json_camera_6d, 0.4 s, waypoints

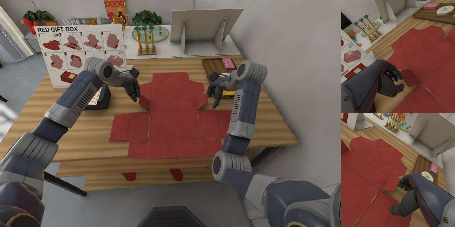R 186 -60 698, -16 71 69, -14 -71 69, 60, tips 15 9 124, 18 84 125, 4 85 125, -12 85 122, -27 87 109. L -161 -76 715, 17 71 68, -17 70 -69, 12, tips 15 -32 124, 21 -57 124, 4 -61 125, -12 -62 122, -27 -64 109. Base. Head -3 52. Camera 594, 0 -62 -79
{"right": {"position": [0.186, -0.060, 0.698], "rotation": [-0.978, -0.013, -0.210, -0.140, -0.706, 0.695], "gripper": 0.060, "thumb": [0.015, 0.009, 0.124], "index": [0.018, 0.084, 0.125], "middle": [0.004, 0.085, 0.125], "ring": [-0.012, 0.085, 0.122], "little": [-0.027, 0.087, 0.109]}, "left": {"position": [-0.161, -0.076, 0.715], "rotation": [0.970, -0.002, -0.242, -0.171, 0.700, -0.693], "gripper": 0.012, "thumb": [0.015, -0.032, 0.124], "index": [0.021, -0.057, 0.124], "middle": [0.004, -0.061, 0.125], "ring": [-0.012, -0.062, 0.122], "little": [-0.027, -0.064, 0.109]}, "base": [0.000, 0.000, 0.000], "head": [-0.048, 0.907]}

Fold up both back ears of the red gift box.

{"right": {"position": [0.124, -0.048, 0.716], "rotation": [-0.819, 0.268, -0.507, -0.549, -0.622, 0.558], "gripper": 0.060, "thumb": [0.015, 0.009, 0.124], "index": [0.027, 0.084, 0.126], "middle": [0.004, 0.086, 0.125], "ring": [-0.012, 0.085, 0.122], "little": [-0.027, 0.087, 0.109]}, "left": {"position": [-0.089, -0.068, 0.733], "rotation": [0.851, 0.223, -0.475, -0.492, 0.653, -0.576], "gripper": 0.016, "thumb": [0.015, -0.032, 0.124], "index": [0.024, -0.067, 0.127], "middle": [0.004, -0.061, 0.125], "ring": [-0.012, -0.062, 0.122], "little": [-0.027, -0.064, 0.109]}, "base": [0.000, 0.000, 0.001], "head": [-0.048, 0.907]}
